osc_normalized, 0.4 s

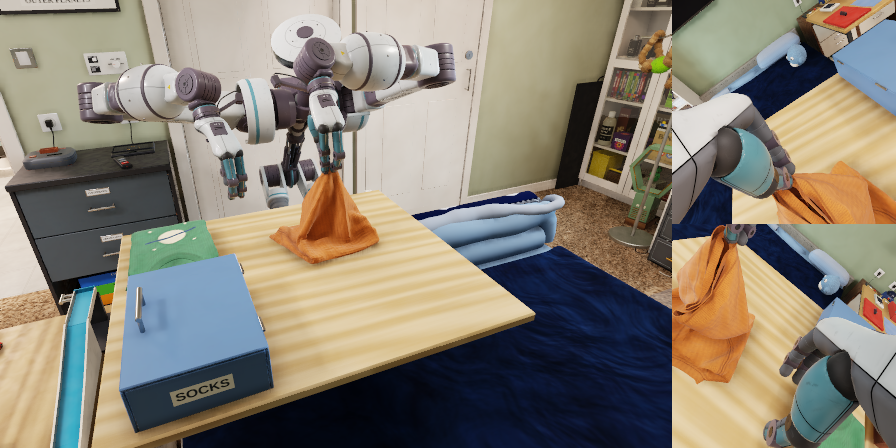R 651 -368 1016, -6 -1 -100, 99 14 -6, 62, tips 21 17 153, 30 99 154, 6 99 154. L 787 -161 1081, 5 0 -100, -100 1 -5, 0, tips 18 -51 153, 28 -63 155, 6 -64 154. Base. Camera 1661 -479 1407, -83 32 -46, 37 93 -2

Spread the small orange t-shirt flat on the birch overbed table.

[0.000, 0.000, 0.000, 0.000, 0.000, 0.000, -0.04, 0.000, 0.000, 0.000, 0.000, 0.000, 0.000, 0.000, 0.000, 0.000, 0.311, 0.019, 0.014, -0.009, -0.055, -0.001, 1.00, 0.000, 0.000, 0.000, 0.000, 0.000, 0.000, 0.000, 0.000, 0.000, 0.000, 0.000, 0.000]
